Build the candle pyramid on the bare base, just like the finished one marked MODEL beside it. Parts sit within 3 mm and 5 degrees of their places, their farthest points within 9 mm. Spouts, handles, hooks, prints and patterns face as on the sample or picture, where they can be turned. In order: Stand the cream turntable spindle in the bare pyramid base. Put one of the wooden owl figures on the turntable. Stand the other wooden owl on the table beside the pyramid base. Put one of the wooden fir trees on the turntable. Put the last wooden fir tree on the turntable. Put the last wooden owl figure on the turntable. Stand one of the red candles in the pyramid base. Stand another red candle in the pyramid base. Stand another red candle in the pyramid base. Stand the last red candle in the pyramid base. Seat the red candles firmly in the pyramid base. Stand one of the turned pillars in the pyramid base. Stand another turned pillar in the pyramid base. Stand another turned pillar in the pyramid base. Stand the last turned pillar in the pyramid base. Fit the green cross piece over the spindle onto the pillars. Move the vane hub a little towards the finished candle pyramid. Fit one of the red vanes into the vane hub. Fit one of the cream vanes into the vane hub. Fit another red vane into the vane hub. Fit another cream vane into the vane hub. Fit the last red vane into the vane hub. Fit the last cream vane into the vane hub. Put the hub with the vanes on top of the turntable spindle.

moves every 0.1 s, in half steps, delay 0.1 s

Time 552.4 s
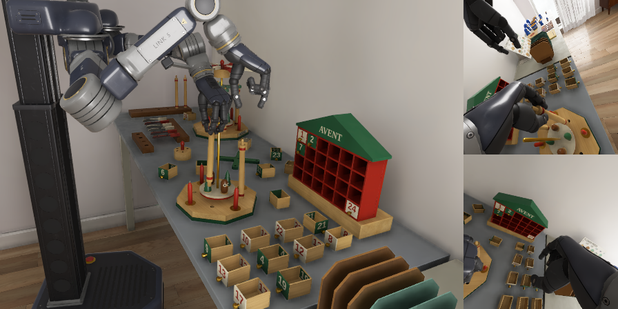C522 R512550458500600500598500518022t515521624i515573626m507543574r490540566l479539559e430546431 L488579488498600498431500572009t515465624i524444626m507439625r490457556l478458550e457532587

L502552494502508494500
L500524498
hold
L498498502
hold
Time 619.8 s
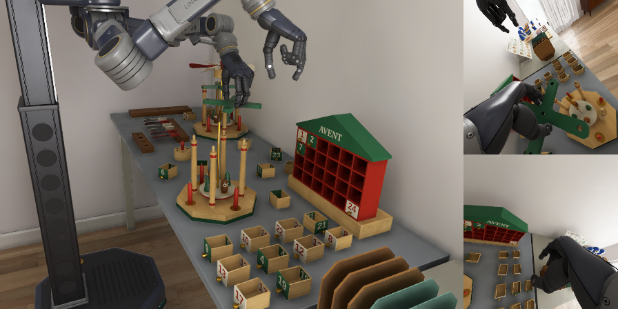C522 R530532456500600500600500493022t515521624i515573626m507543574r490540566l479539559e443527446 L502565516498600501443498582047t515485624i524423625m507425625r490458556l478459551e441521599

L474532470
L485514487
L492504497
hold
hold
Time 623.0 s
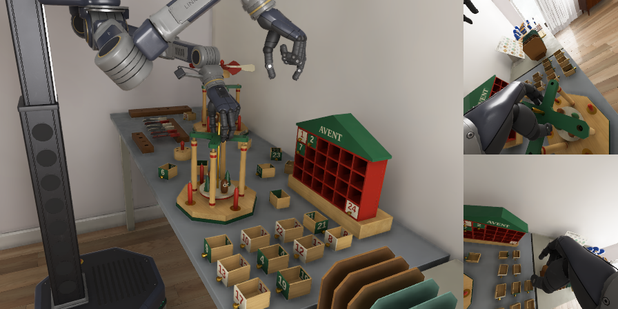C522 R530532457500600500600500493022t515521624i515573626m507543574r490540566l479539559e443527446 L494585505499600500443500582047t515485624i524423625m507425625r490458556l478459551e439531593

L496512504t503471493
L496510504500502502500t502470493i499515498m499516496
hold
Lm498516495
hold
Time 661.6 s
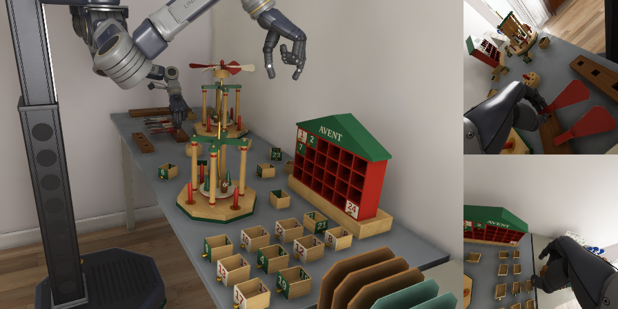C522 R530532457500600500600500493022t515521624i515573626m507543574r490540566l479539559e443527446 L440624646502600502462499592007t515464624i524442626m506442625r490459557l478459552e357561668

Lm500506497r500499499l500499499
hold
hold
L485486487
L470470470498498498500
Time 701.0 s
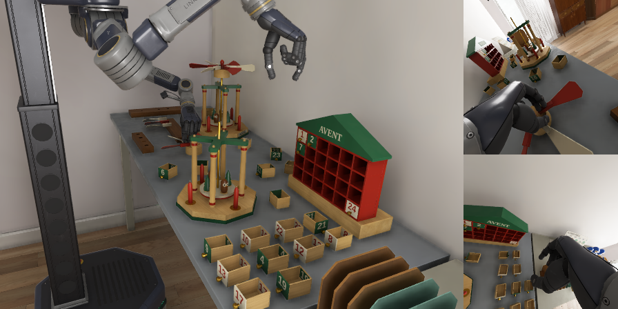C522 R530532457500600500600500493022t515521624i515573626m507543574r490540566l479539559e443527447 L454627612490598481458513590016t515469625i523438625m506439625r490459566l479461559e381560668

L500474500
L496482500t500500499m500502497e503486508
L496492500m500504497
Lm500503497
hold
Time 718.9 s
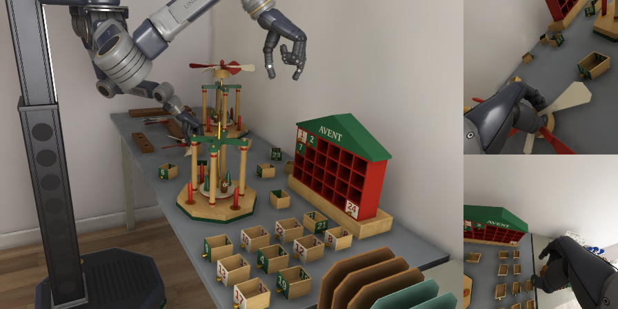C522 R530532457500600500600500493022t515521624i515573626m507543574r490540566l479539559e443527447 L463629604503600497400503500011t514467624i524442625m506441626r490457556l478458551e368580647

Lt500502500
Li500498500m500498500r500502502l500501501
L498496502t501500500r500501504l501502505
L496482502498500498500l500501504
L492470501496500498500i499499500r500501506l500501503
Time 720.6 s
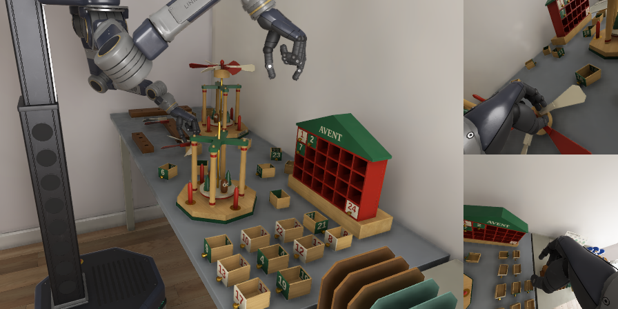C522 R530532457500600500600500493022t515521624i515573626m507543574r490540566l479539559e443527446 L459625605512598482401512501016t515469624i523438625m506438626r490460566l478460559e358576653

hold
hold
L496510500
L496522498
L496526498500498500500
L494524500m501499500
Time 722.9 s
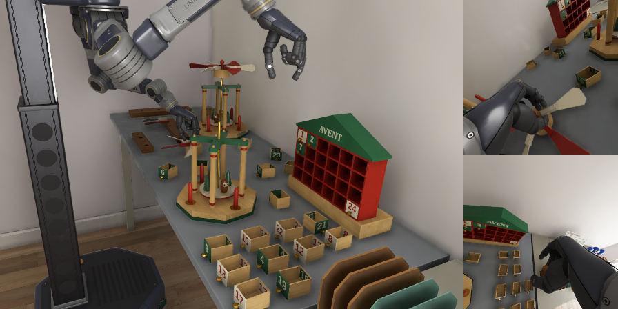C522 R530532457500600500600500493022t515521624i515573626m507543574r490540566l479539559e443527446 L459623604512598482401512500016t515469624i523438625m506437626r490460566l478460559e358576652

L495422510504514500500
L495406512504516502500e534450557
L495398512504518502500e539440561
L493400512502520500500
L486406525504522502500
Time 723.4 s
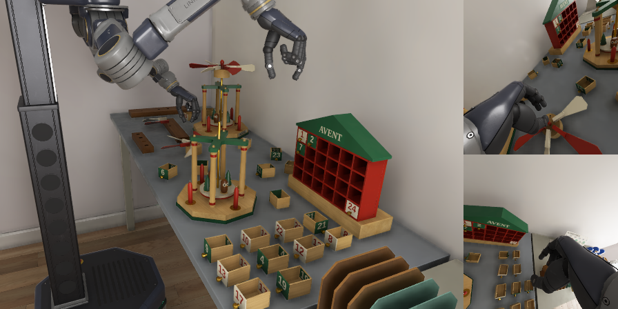C522 R530532457500600500600500493022t515521624i515573626m507543574r490540566l479539559e443527446 L458601607508598484402511514016t515469624i523438625m506437626r490460566l478460559e365565665

L479414540504524502500
L471434562504524500500
L464456579504524500500
L459478589504522500500
L459494593502520500500
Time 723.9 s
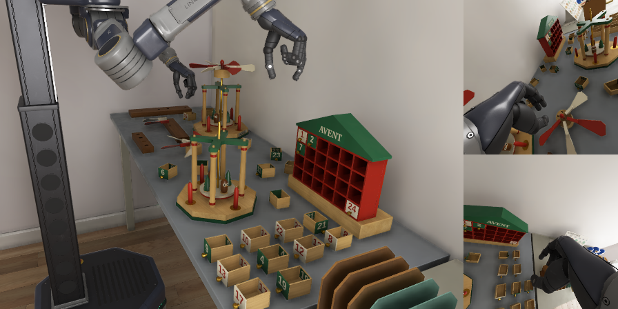C522 R530532457500600500600500493022t515521624i515573626m507543574r490540566l479539559e443527446 L452581620504599487407509535016t515469624i523438625m506437626r490460566l478460559e360546677

L459500593502520502500
L459500593504520502500
L459500593504520500500e459492491
L457500593504520498500e467494491
L457502593504520500500e476492496
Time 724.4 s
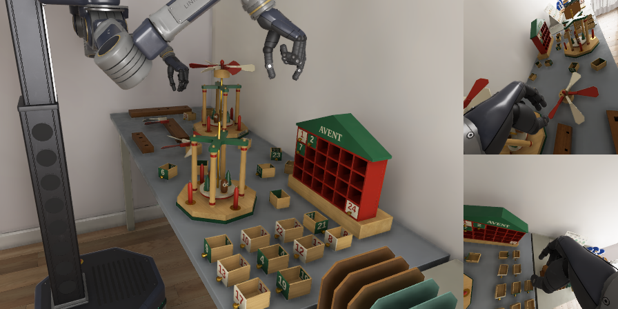C522 R530532457500600500600500493022t515521624i515573626m507543574r490540566l479539559e443527446 L441580646501599489415507552016t515469624i523438625m506437626r490460566l478460559e344543675

L459500593506518500500e488490499
L459500593506520500500e494488502
L459502593504520500500e500486506
L459504593504520498500e505484508
L459510591506520498500e511486509
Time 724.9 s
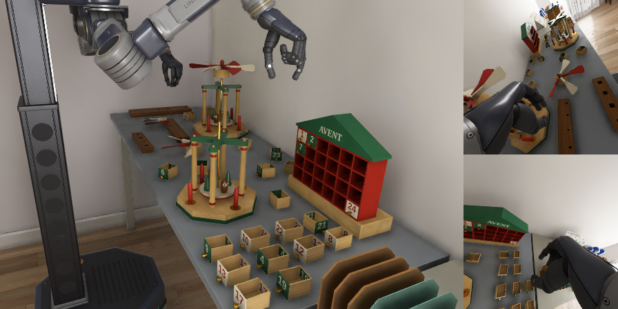C522 R530532457500600500600500493022t515521624i515573626m507543574r490540566l479539559e443527447 L430581672500600493426505567016t515469624i523438625m506437626r490460566l478460559e340540674

L461530583506522498500e521494510
L466552572506526498500e527506508
L476576552506524498500e532516506
L486592531506522498500e532524502
L491598517506522498500e534530499
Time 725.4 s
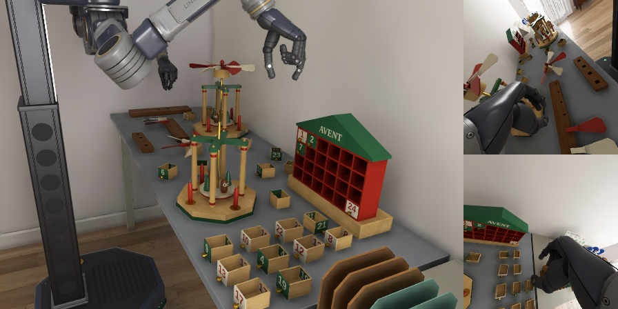C522 R530532457500600500600500493022t515521624i515573626m507543574r490540566l479539559e443527446 L421592693502600497442503581016t515469624i523438625m506437626r490460566l478460559e345541676

L493598510504520498500e535532495
L494598506504518498500e537532495
L496592506504518498500e539528493
L496570504504514498500e533522494
L496546504504510498500e522514496
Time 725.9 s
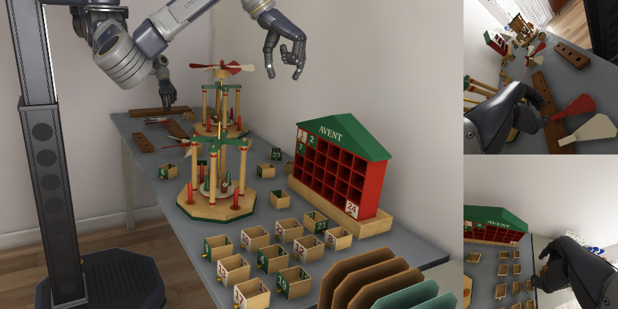C522 R530532457500600500600500493022t515521624i515573626m507543574r490540566l479539559e443527446 L419619696503600500458501591016t515469624i523438625m506437626r490460566l478460559e355549675

L498524502e514506499
L498506500
hold
hold
hold
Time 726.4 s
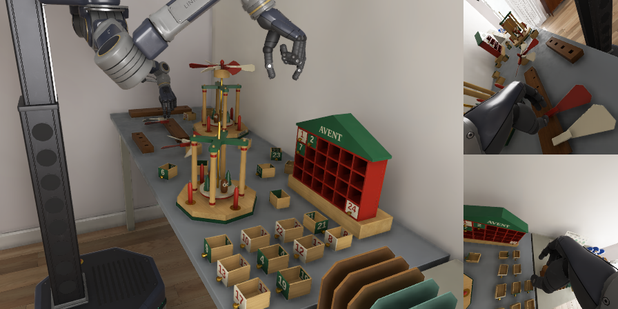C522 R530532457500600500600500493022t515521624i515573626m507543574r490540566l479539559e443527446 L419626697503600501462500593016t515469624i523438625m506437626r490460566l478460559e358551674

hold
hold
L500498498
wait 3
L498514500
L496528500
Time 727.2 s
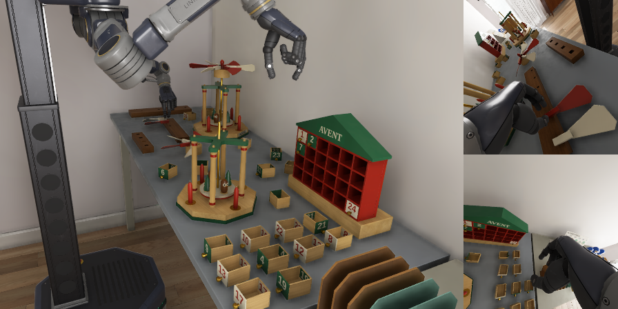C522 R530532457500600500600500493022t515521624i515573626m507543574r490540566l479539559e443527446 L419625697503600502462500593016t515469624i523438625m506437626r490460566l478460559e358551674

L498532498
L498526498t500497500i500503500m500505499
L498514500t500496500i500504500
L498506500500500500500i500504500m500505500
Lt500496500i500505500m500504500
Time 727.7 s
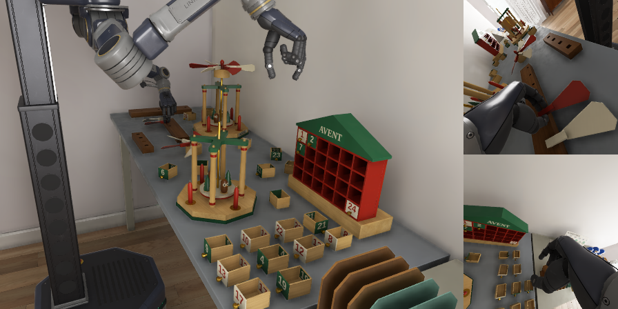C522 R530532457500600500600500493022t515521624i515573626m507543574r490540566l479539559e443527446 L419632697503600501462500593011t515467624i523440625m506441625r490460566l478460559e361554673

L498500500t500501500i500501500m500499500
Lt501495498i500502499m500502498r500500499
Lt501489496i499504498m500504497r500500497l501500498
Lt502485495i499505498m500506497
Lt502487496i499506498r500500497l501500497
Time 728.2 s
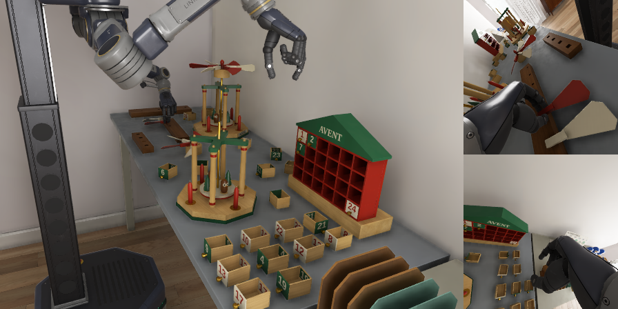C522 R530532457500600500600500493022t515521624i515573626m507543574r490540566l479539559e443527446 L419632697503600501462500593008t515465624i524442625m506442625r490460565l478460559e361554673

Lr500500497
Lt501488496l501500498
L498496500r500500497l500500498
L498482500l500500498
L498466500
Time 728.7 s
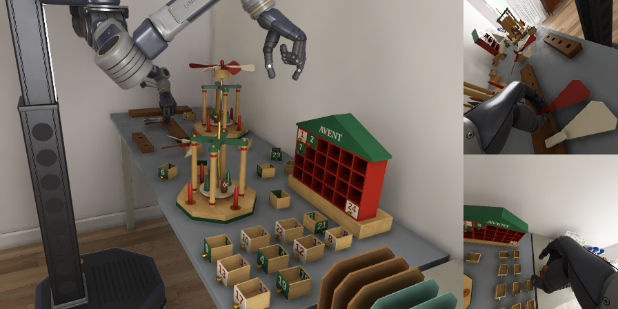C522 R530532457500600500600500493022t515521624i515573626m507543574r490540566l479539559e443527446 L419632697503600501462500593007t515464624i524442625m506442624r490460561l479460555e361554673

L498460500r500499497l500499498
L498466500
L500480498
Lr500499499l500499498
L498498500
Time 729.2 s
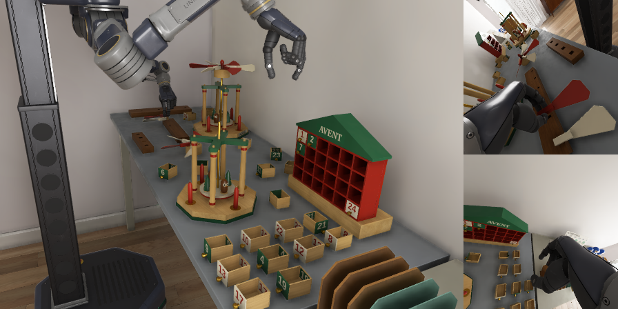C522 R530532457500600500600500493022t515521624i515573626m507543574r490540566l479539559e443527446 L419624697503600501462500593007t515464624i524442625m506442624r490459557l478459552e357551674

hold
L496496500r499499499
L486478495500496498500e474490502
L477456490500490496500
L478442476500480496500
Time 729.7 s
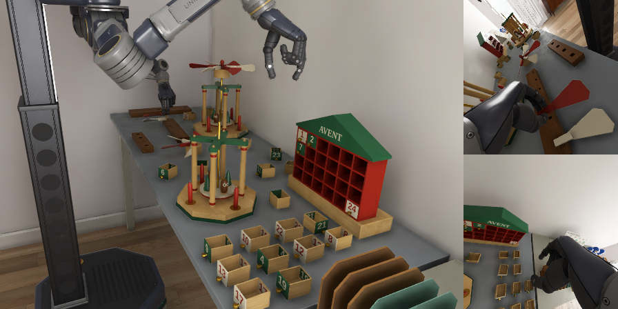C522 R531532457500600500600500493022t515521624i515573626m507543574r490540566l479539559e443527446 L418621696504600502460500592007t515464624i524442625m506442624r490458556l478458551e355550674

L489444461500470498500
L510464455500466500500
L528486454500464502500e469512480
L538498453498464502500e481512485
L540502453498464502500
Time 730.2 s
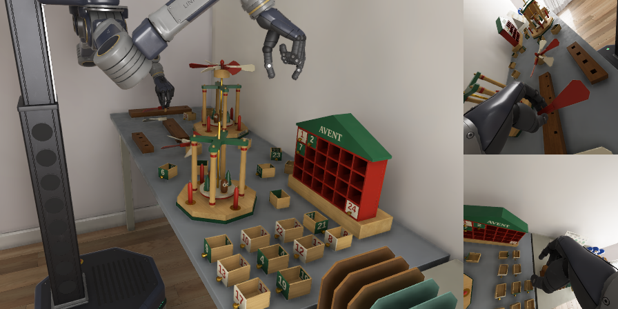C522 R530532457500600500600500493022t515521624i515573626m507543574r490540566l479539559e443527446 L420611686503600504435499576007t515464624i524442625m506442624r490458556l478458551e339552669

L538502453498464502500
L536500453498464502500
L536502453498464504500
L538502455498464504500e500508494
L538502453498464502500e502508496
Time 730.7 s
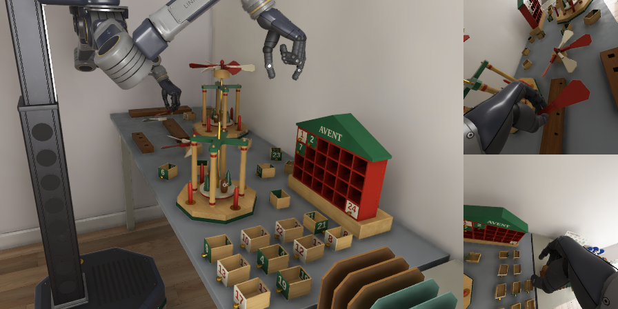C522 R530532457500600500600500493022t515521624i515573626m507543574r490540566l479539559e443527446 L431612673499600502413498550007t515464624i524442625m506442624r490458556l478458551e337556665

L538500453498464502500
L536500453498464502500
L536500453498464502500
L536502455498462500500
L538502455496462500500
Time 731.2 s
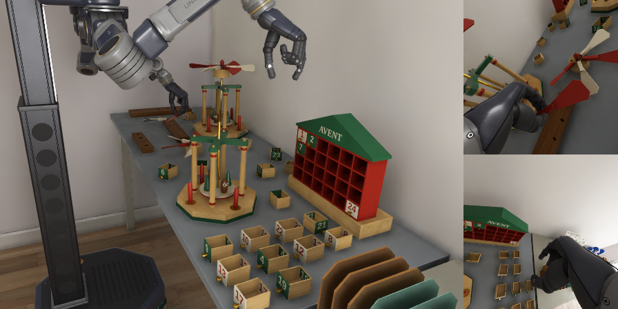C522 R530532457500600500600500493022t515521624i515573626m507543574r490540566l479539559e443527446 L441612660497600500402497518007t515464624i524442625m506442624r490458556l478458551e340560663

L538500455496464502500
L536502455498464502500
L536502455498464500500
L536500455496462500500
L536500455496462502500
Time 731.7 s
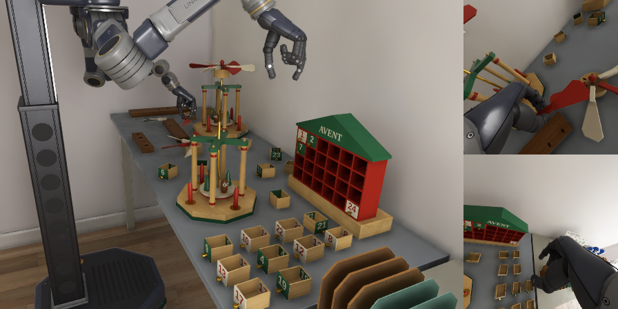C522 R530532457500600500600500493022t515521624i515573626m507543574r490540566l479539559e443527447 L452613647497600495401496484007t515464624i524442625m506442624r490458556l478458551e350571657

L536502455498464502500
L536504455498464500500
L535502457498464498500
L535500457498464500500e562514475
L536502455496464500500e566506481
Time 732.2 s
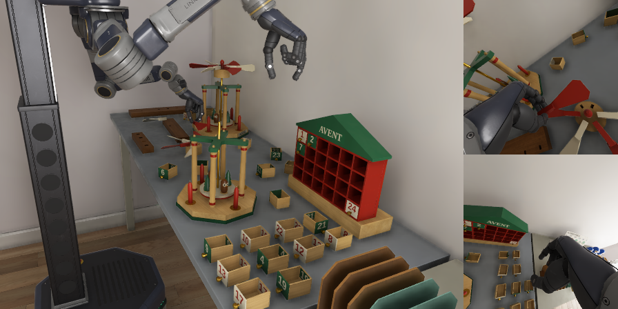C522 R530532457500600500600500493022t515521624i515573626m507543574r490540566l479539559e443527446 L463613634498600492413495451007t515464624i524442625m506442624r490458556l478458551e365581647

L536502455496464498500e567502483
L536502455498464498500
L534502452498464498500
L528506448500466498500
L509524440508470501500
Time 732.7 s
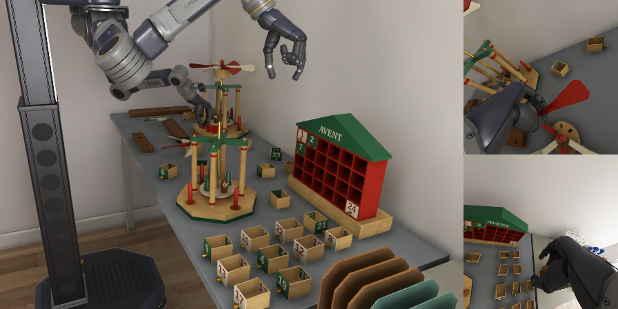C522 R531532457500600500600500493022t515521624i515573626m507543574r490540566l479539559e443527446 L473614621502599490435494424007t515464624i524442625m506442624r490458556l478458551e384581642

L491540437514476503500
L480538448514484503500t502489497r500499500
L476528468510494503500e517500483
L483516485506498502500
hold
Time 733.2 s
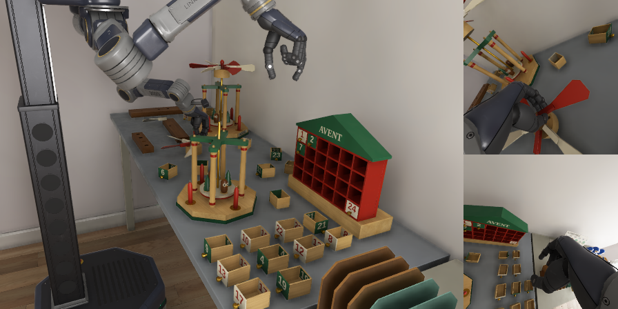C522 R530532456500600500600500493022t515521624i515573626m507543574r490540566l479539559e443527446 L470623608501600500448501415007t515464624i524442625m506442624r490457556l478458551e394581634

hold
hold
L500506502500502500500
L500512502500504500500
L498514500
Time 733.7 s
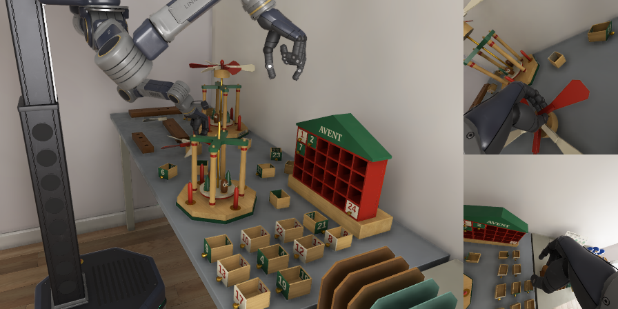C522 R530532457500600500600500493022t515521624i515573626m507543574r490540566l479539559e443527446 L471624608500600501447501415007t515464624i524442625m506442624r490457556l478458551e394581634

L496512500
hold
hold
L498500502
hold
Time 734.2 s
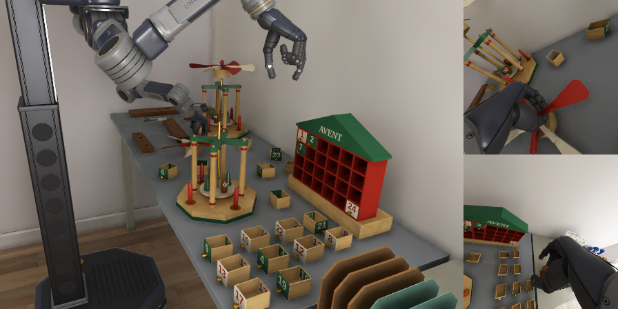C522 R530532457500600500600500493022t515521624i515573626m507543574r490540566l479539559e443527446 L470626608500600501447501416007t515464624i524442625m506442624r490457556l478458551e394581634

hold
hold
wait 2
L496500502
hold
L498500502
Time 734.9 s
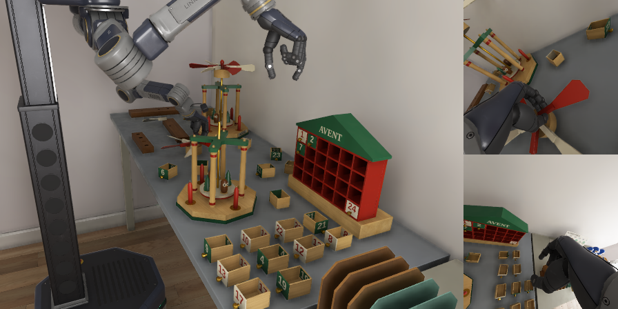C522 R530532457500600500600500493022t515521624i515573626m507543574r490540566l479539559e443527446 L470626608500600501447501415007t515464624i524442625m506442624r490457556l478458551e393581634

hold
L498504502t502481493i498510496m499509497
L496510502t503476489i497513494m499511495
L496514500498500498500t503475489m499511495
L496516500t503475489i498514495m499512495
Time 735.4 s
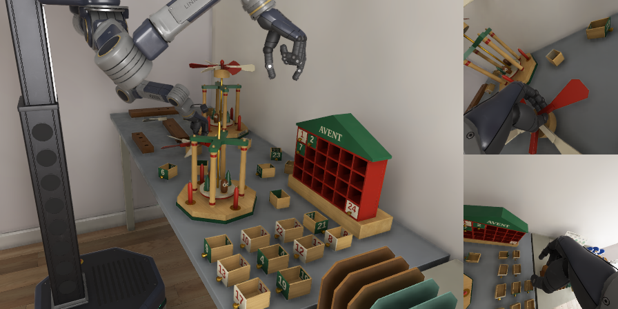C522 R530532457500600500600500493022t515521624i515573626m507543574r490540566l479539559e443527446 L470627608500600501447501416006t515464624i523442625m506443625r490457556l478458551e393582633

L496514502
hold
hold
hold
hold
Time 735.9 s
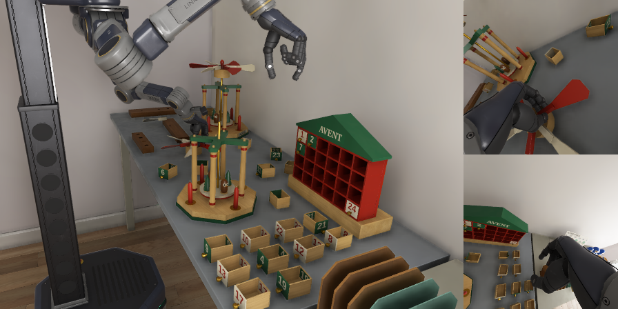C522 R530532457500600500600500493022t515521624i515573626m507543574r490540566l479539559e443527446 L470630608501600500447501415006t515463624i524443625m505443625r490457556l478458551e392582633

Lt502481493i497511496m500509496
Lt500493498i499504499m500503499
Lt500501500i500499500m500499500
Lt500502500i501498500m500498500
Lt500503500i500497500m500497500
Li500497500
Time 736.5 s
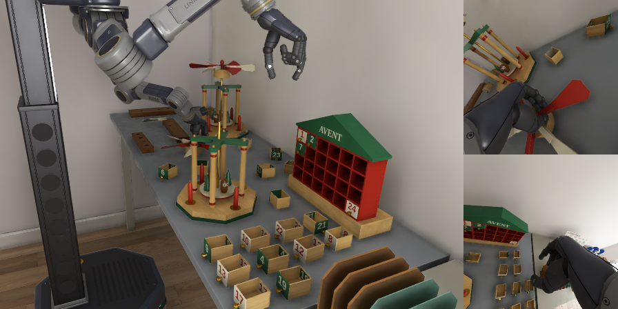C522 R530532457500600500600500493022t515521624i515573626m507543574r490540566l479539559e443527446 L470630608501600500447501415011t515466624i525440626m506441625r490457556l478458551e392582633

Lm500498500
Lt500501500r500502504l500501501
L498496502m500499500r500501504l501502505
L498482500500500498500t500501500r500503504l500501504
L496470498498500494500i499500500m501499500r500501505l501501506
L490478493499498484500r500501505
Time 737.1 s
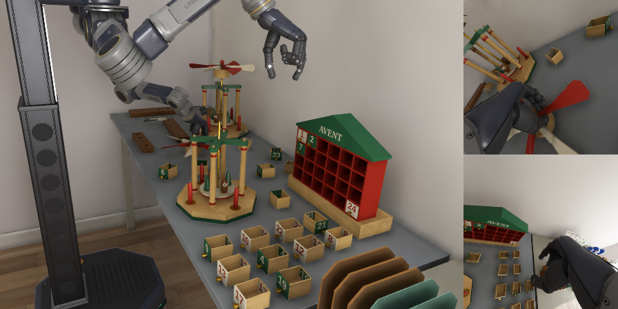C522 R530532457500600500600500493022t515521624i515573626m507543574r490540566l479539559e443527446 L470629608502600500446501416015t515468624i524438626m506438625r490459560l478460554e392582633

L483492487500496474500l501501504
L485498485500496476500r500500502l500500502e463514491
L489498487501498482500r500500501e476508496
L494498494501500490500r500500501
hold
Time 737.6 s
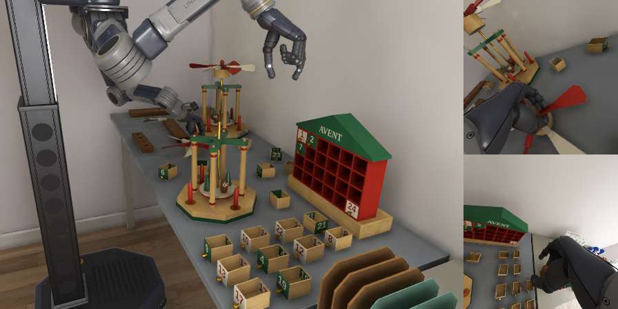C522 R530532457500600500600500493022t515521624i515573626m507543574r490540566l479539559e443527446 L468625605519598501449511414016t515468624i523438626m507437625r490460565l478461559e383585631

L498500502
hold
L496502502
L496510500
L496518500
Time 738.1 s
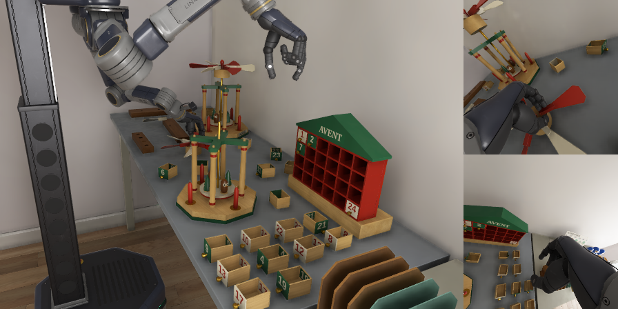C522 R530532457500600500600500493022t515521624i515573626m507543574r490540566l479539559e443527446 L468626605521598500449511414016t515468624i523438626m507437625r490460566l478461559e383586631

L496520498
L496522498
hold
L494520496
Lm499498504
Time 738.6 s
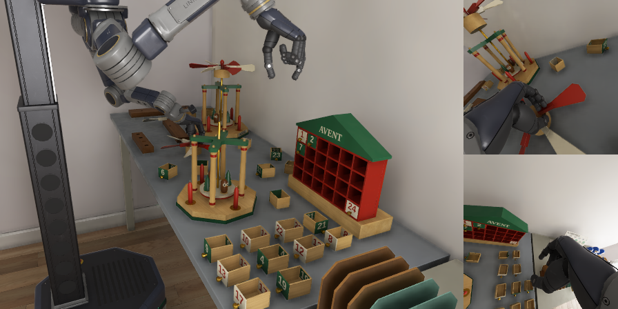C522 R530532457500600500600500493022t515521624i515573626m507543574r490540566l479539559e443527447 L468628605522598502450513415015t515468624i523438626m507439623r490460566l478461559e382586631

hold
L494516496m499497505
L492502497
L492488499m500496506
L496480502
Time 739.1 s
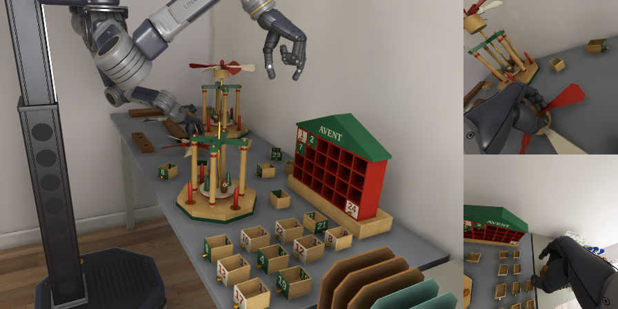C522 R530532457500600500600500493022t515521624i515573626m507543574r490540566l479539559e443527447 L468627605521598501449512415016t515468624i523438626m506437626r490460566l478461559e382586631

L498474502m501499501
L496482502m501502498
Lm500502497
hold
L498500500
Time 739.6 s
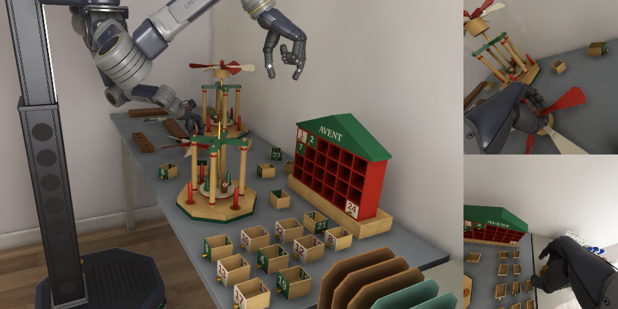C522 R530532457500600500600500493022t515521624i515573626m507543574r490540566l479539559e443527446 L468623605521598500449511414016t515468624i523438626m506437626r490460566l478461559e382586631

L498496500
L498474502e513492509
L496448504e521490514
L489430511500502506500
L476426524499504512500
L458456545500508520500
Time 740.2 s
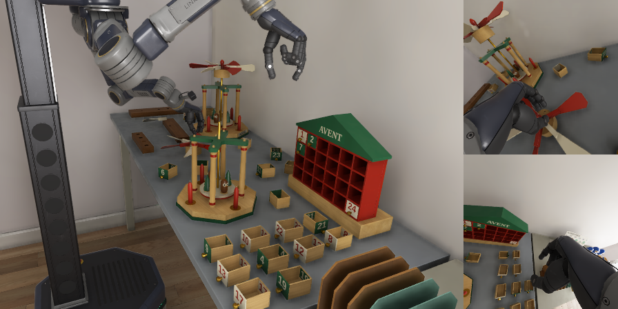C522 R530532457500600500600500493022t515521624i515573626m507543574r490540566l479539559e443527446 L467613606519598500449510415016t515468624i523438626m506437626r490460566l478461559e385584633

L447498558500510528500e462502519
L458542547500508522500e453506508
L476570526501504512500e454510494
L489566509
L496546502
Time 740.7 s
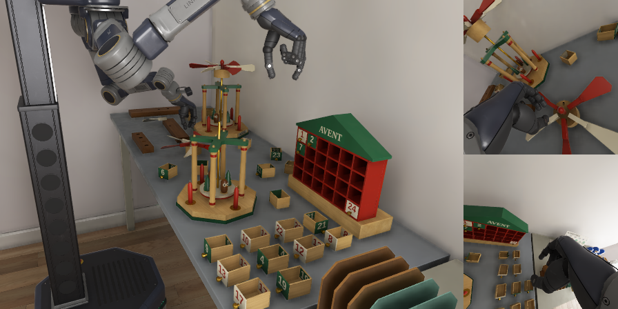C522 R530532457500600500600500493022t515521624i515573626m507543574r490540566l479539559e443527446 L457616617501600499442500418016t515468624i523438626m506437626r490460566l478461559e376585635

L498524500
hold
hold
hold
L496514502
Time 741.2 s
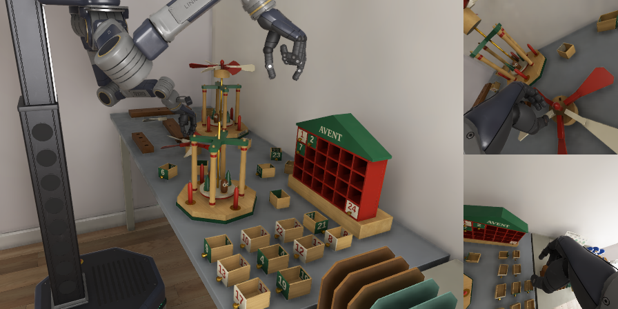C522 R530532457500600500600500493022t515521624i515573626m507543574r490540566l479539559e443527446 L456623617501600500442500418016t515468624i523438626m506437626r490460566l478461559e373586634

L496528502
L496532502
L496526502t500497501i500505500m500505500
L496516502m500506500
L498506502t500496500i500506499m500506499
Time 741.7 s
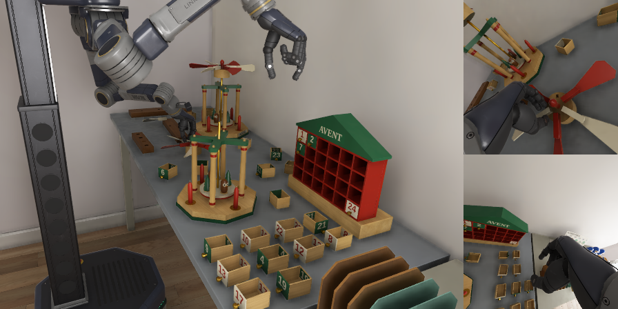C522 R530532457500600500600500493022t515521624i515573626m507543574r490540566l479539559e443527446 L456629617501600500442500418015t515468624i523439626m506438626r490460566l478461559e371587633

Lt500494500i500506500m500506500
Lt500495499i500502499m500502499
Lt501490497i499504498m500504498r500500498l501500499
Lt501484494i498506497m500506496r500500497l501500497
L498500500i498507497
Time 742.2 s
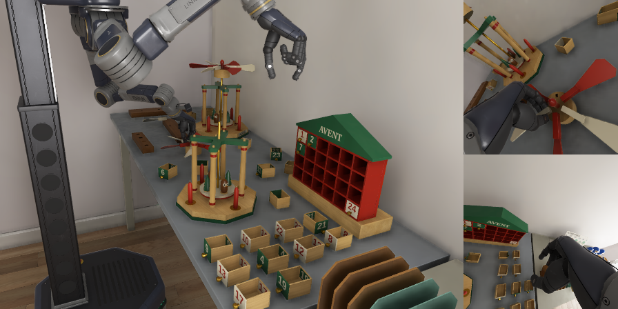C522 R530532457500600500600500493022t515521624i515573626m507543574r490540566l479539559e443527446 L456630617501600500442500418008t515466625i524443626m506443626r490460566l479461559e370587632

Lt501484495i499508498m499508497r500500497l501500497
Lr500500497l501500498
Li499508497l500500498
L498500502500498500500r500500497l500500498
L496502502500494500500
